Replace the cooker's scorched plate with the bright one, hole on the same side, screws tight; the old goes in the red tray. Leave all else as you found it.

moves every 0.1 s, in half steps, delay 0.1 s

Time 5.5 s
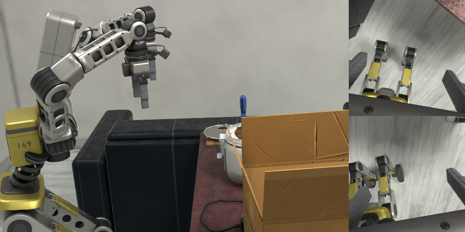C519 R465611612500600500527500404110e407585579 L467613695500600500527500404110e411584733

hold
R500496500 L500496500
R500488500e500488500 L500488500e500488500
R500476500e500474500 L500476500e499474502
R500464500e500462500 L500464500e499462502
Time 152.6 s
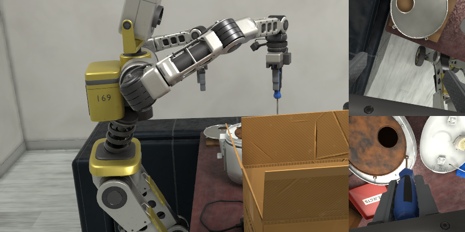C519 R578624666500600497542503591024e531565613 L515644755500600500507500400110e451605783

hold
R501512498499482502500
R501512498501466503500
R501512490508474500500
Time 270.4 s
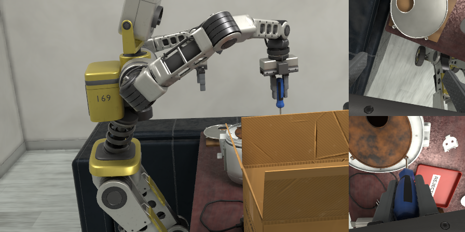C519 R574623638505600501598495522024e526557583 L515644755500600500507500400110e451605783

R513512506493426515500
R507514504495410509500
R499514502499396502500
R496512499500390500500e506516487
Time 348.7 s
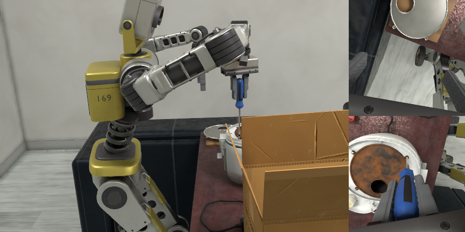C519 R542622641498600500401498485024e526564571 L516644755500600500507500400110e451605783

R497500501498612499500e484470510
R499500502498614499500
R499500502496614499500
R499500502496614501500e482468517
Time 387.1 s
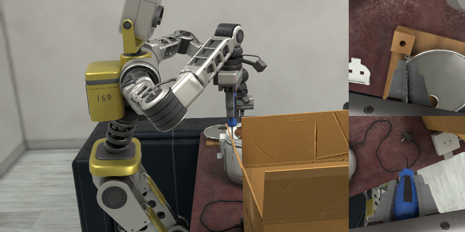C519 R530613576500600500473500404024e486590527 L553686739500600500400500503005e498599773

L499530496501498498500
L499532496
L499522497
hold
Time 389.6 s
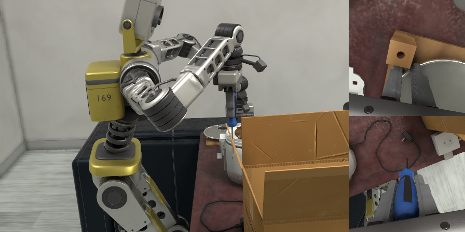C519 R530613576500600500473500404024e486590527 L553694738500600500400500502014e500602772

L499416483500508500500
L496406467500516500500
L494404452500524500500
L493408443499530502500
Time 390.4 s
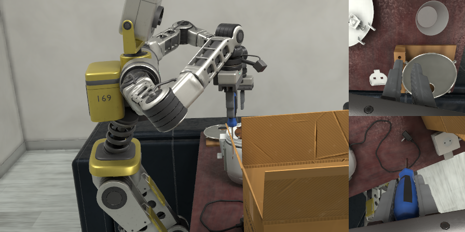C519 R530613576500600500473500404024e486590527 L550655719501600500406501534014e502586769

L489462402499534502500
L487484393499534502500
L486498391500532500500e561486433
L488500391500530500500e559486426
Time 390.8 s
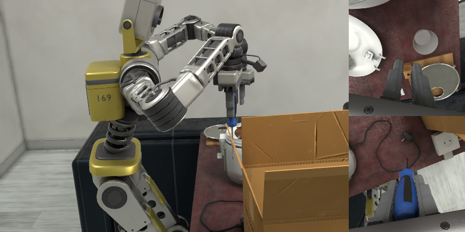C519 R530613576500600500473500404024e486590527 L548648698500600500417500556014e514582757

L488500391500530500500e556492421
L488502390498532499500e551496415
L488502390498532499500e546498412
L486500391500532500500e540498406
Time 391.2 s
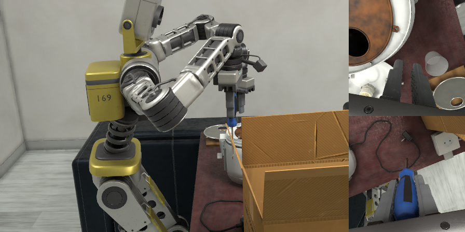C519 R530613576500600500473500404024e486590527 L546648677500600501431500572014e522580744

L486500391500532500500e534504404
L487500393498530499500e526504403
L490504405498528499500e518508416
L491508420498526499500e512514426
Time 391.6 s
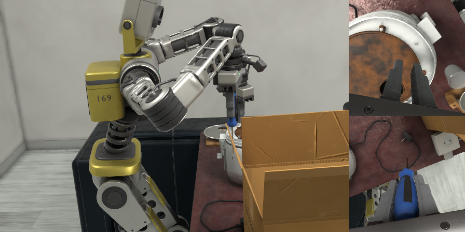C519 R530613576500600500473500404024e486590527 L543648653500600501450499586014e530581723

L495520450500516500500e507512452
L497530476
L500522492
L501508498
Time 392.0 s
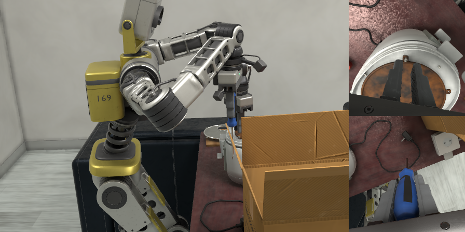C519 R530613576500600500473500404024e486590527 L541652641500600501461499592014e532583711

L500500500498500499500
hold
hold
L499508502
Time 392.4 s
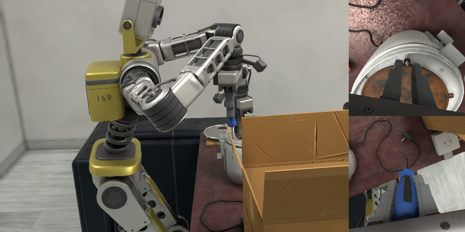C519 R530613576500600500473500404024e486590527 L541653641500600500461500592014e532584711

L499516502499500502500
L500516500
L502512501
L500508500
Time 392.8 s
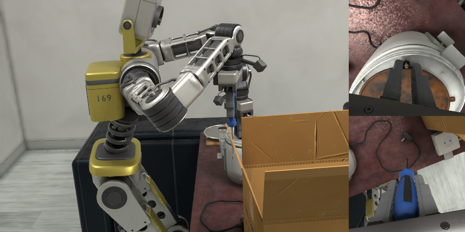C519 R530613576500600500473500404024e486590527 L541656641500600500461500592014e532586711

hold
hold
L500500500500500500497
hold
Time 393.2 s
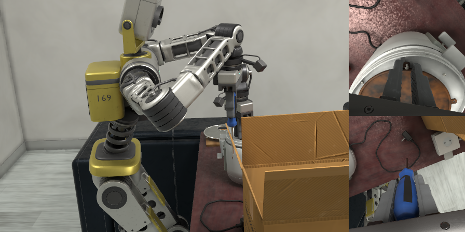C519 R530613576500600500473500404024e486590527 L541656641500600499461500592012e532586711

L499502502500500500497
hold
L500500500500500500497
hold
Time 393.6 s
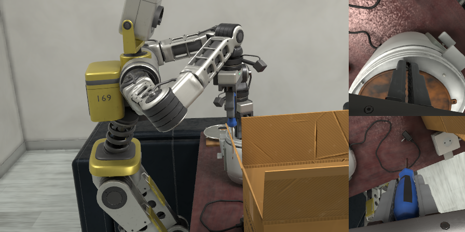C519 R530613576500600500473500404024e486590527 L541657641500600499461500592006e532586712

hold
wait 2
L500500500500500500507
hold
hold
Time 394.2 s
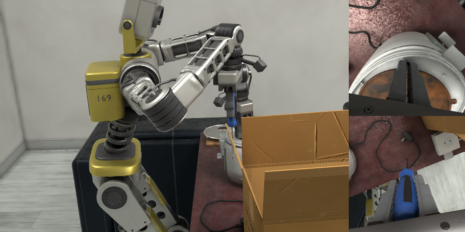C519 R530613576500600500473500404024e486590527 L541657641500600499461500592005e533586711

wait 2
L500500500500456500500
L500498500500412500500e497484495
L500498500502394501500
L500498500502400501500
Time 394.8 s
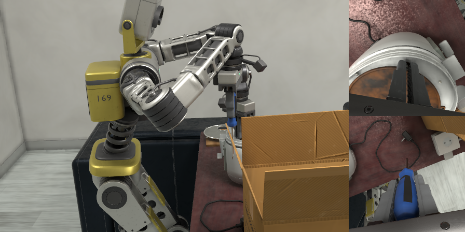C519 R530613576500600500473500404024e486590527 L541656641500600499434500575005e532585711

L499496502500436500500
L499492502
L500494500
hold
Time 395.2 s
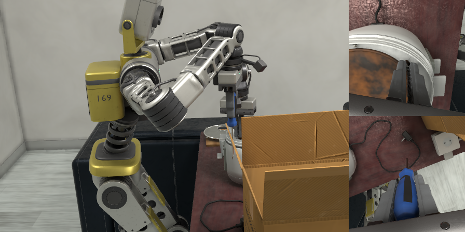C519 R530613576500600500473500404024e486590527 L541655641500600500407500536005e532583711

hold
hold
L498486506
L497472516
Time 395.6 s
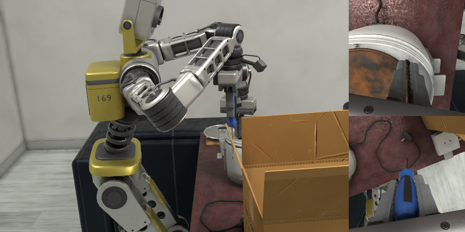C519 R530613576500600500473500404024e486590527 L541654642500600500407500536005e532583711

L493474537500496500500
L485486560500494500500e490482560
L481494582500492500500e484484579
L477498595499492502500e476486591
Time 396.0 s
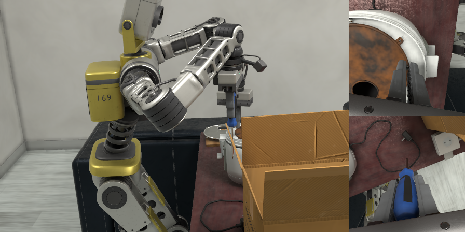C519 R530613576500600500473500404024e486590527 L539651651500600499406501533005e530580719

L475498601501492503500
L476498604502492501500
L477498602502490501500
L477500602502490501500e446502594
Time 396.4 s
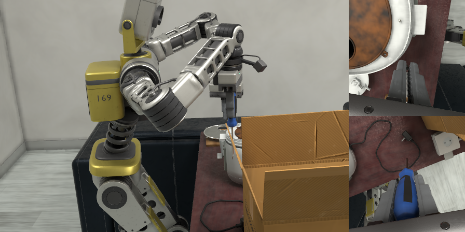C519 R530613576500600500473500404024e486590527 L533650676500600499403500526005e521578745

L477498602502492501500e436502591
L477498602500492500500e424504589
L477498602500492500500
L477498602502492501500
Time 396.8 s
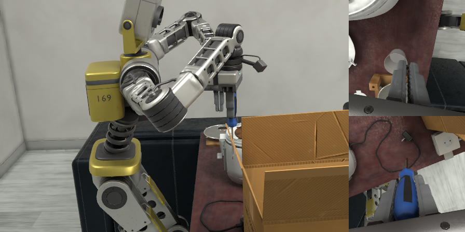C519 R530613576500600500473500404024e486590527 L529650695500600499402500521005e510579760

L477500602502492501500
L477506600502490501500
L478530590500490500500
L482556578500492500500
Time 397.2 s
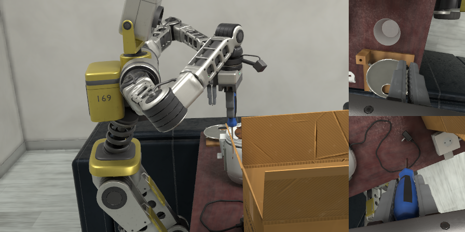C519 R530613576500600500473500404024e486590527 L524651717500600499401500514005e488585777

L485574569502492501500
L487582561502490501500
L487584557500490500500
L488580553500492500500
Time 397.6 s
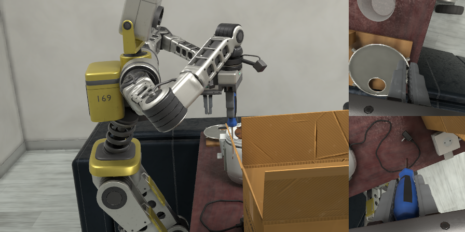C519 R530613576500600500473500404024e486590527 L520669733500600499400500507005e471597783

L489570543500494500500
L493558529
L497548516501498498500
L498540506
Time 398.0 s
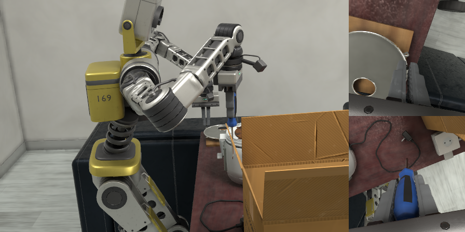C519 R530613576500600500473500404024e486590527 L518682739500600499400500504005e468599783

L500524500
hold
hold
hold
L500514500502500501500
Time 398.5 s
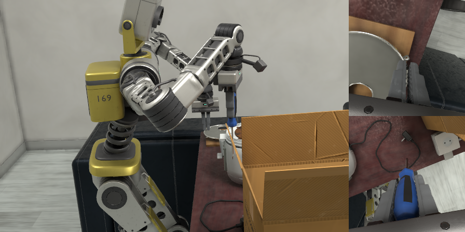C519 R530613576500600500473500404024e486590527 L518686740500600499400500504005e469600783

L500528500
L500528500
L500520500
L500510500
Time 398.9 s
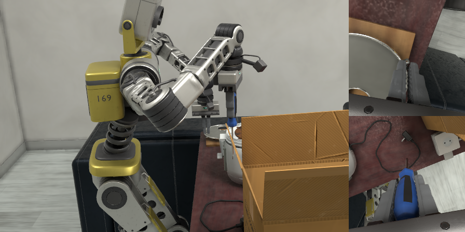C519 R530613576500600500473500404024e486590527 L518690740500600500400500504005e472601783

L500504500
hold
hold
L500502500
L500504500
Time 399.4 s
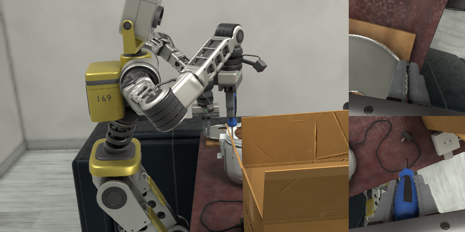C519 R530613576500600500473500404024e486590527 L518692740500600500400500504005e473601783

L500506500
L500506500
L500506500
hold
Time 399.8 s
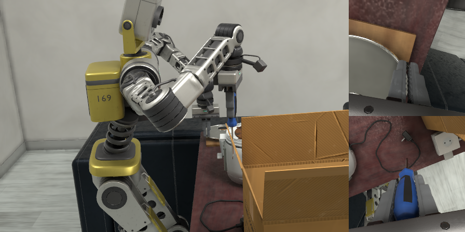C519 R530613576500600500473500404024e486590527 L518693740500600500400500504005e473601783

hold
hold
L500500500500500500510
L500500500500500500509
hold
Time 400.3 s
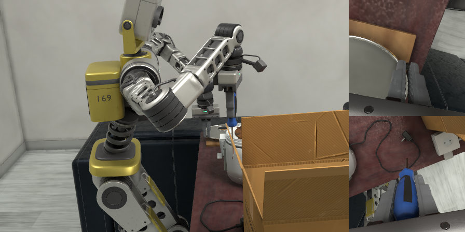C519 R530613576500600500473500404024e486590527 L518693740500600500400500504015e473601782

hold
hold
hold
L500472500
L499440504
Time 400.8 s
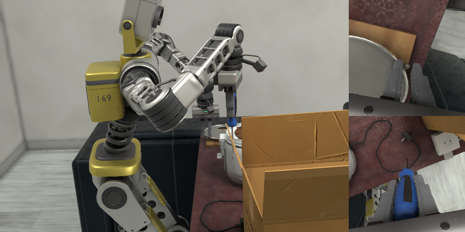C519 R530613576500600500473500404024e486590527 L518693740500600500400500504014e473601782

L488418517500496500500
L477410533500494500500
L466412548500492500500
L459418558499492502500
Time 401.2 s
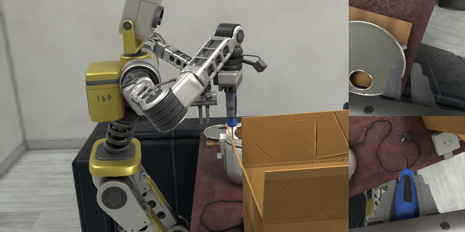C519 R530613576500600500473500404024e486590527 L516677743500600500400500501014e460600784

L455420564499490502500
L455420564502490501500
L456424562502490501500
L459428558499490502500
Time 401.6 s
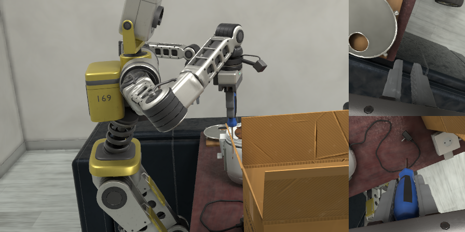C519 R530613576500600500473500404024e486590527 L507660756500600500400500494014e439604781

L466442548499492502500
L477458535
L488478517502498501500
L496492507
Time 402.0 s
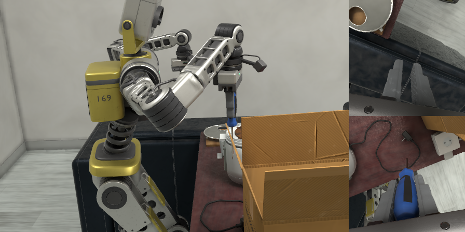C519 R530613576500600500473500404024e486590527 L499647766500600500401500489014e430607777

hold
hold
hold
B499500495
B498500488
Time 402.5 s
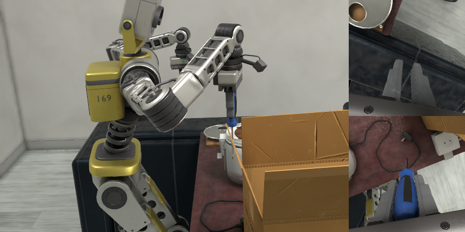C519 R530613576500600500473500404024e486590527 L499646767500600501401500488014e429607777

B498500478
L501500498 B497500469
L503500499 B497500461
R498500499 B496500454
